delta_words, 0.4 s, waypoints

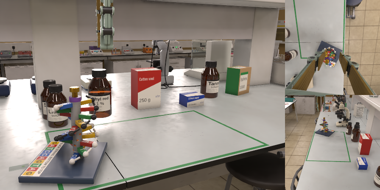R -102 24 719, -2 100 0, 28 1 -96, 54. Base. Camera 1296, 0 24 97, 100 -1 0

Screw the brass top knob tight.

R right 10 up 3 tipright 1 B500500500
